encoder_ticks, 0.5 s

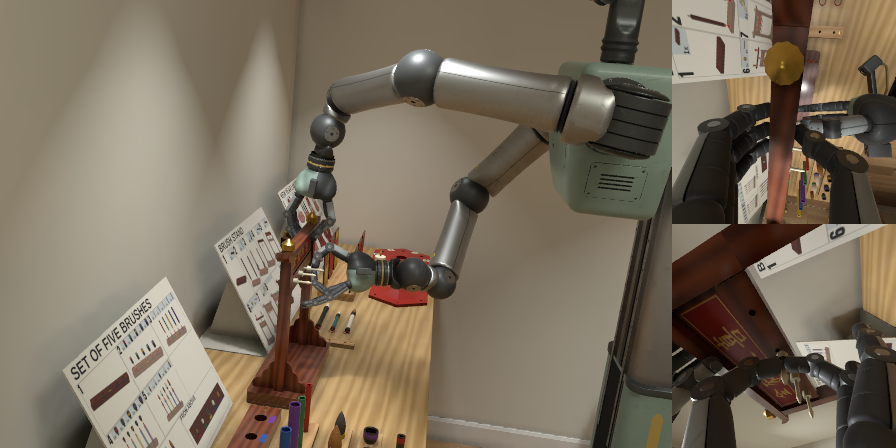R joints 39 23 -104 84 70 -27 -117, 616 -36 252, 98 22 -2, -9 34 -93, 0, tips 0 -11 126, 23 78 145, 0 7 129, -23 77 145. L joints 98 -10 -114 53 -70 15 155, 635 -64 329, 13 0 -99, -99 0 -13, 20, tips 0 18 144, 23 -19 147, 0 -19 147, -23 -19 147. Torso joints 928. Base. Camera 365 1404 743, 13 -96 -25, -98 -16 9
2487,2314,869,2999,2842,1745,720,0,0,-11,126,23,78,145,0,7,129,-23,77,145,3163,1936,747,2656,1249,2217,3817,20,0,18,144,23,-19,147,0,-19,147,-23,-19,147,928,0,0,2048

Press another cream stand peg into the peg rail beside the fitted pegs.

2489,2313,874,2996,2838,1743,721,0,0,-6,126,23,78,145,0,-2,125,-23,78,145,3164,1937,749,2659,1246,2219,3817,5,0,-3,134,23,-2,140,0,-1,140,-23,-1,140,928,0,0,2048
